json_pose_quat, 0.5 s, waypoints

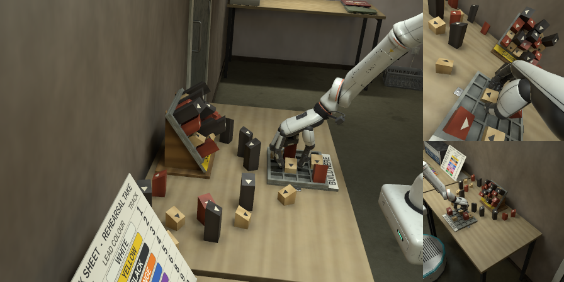R 440 -283 55, 0 2 -100, 100 -5 0, 44, tips 21 33 177, 34 98 178, 9 98 177, -15 60 80, -32 59 73. Base. Camera 698 1163 814, 1 -90 -44, -100 -4 6
{"arm": {"position": [0.440, -0.283, 0.055], "rotation": [0.005, -0.725, -0.688, -0.008], "gripper": 0.044, "thumb": [0.021, 0.033, 0.177], "index": [0.034, 0.098, 0.178], "middle": [0.009, 0.098, 0.177], "ring": [-0.015, 0.060, 0.080], "little": [-0.032, 0.059, 0.073]}, "base": [0.000, 0.000, 0.000]}

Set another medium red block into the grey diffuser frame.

{"arm": {"position": [0.478, -0.241, 0.135], "rotation": [-0.011, -0.688, -0.726, 0.008], "gripper": 0.065, "thumb": [0.021, 0.023, 0.177], "index": [0.034, 0.109, 0.178], "middle": [0.009, 0.109, 0.177], "ring": [-0.014, 0.057, 0.091], "little": [-0.030, 0.056, 0.084]}}
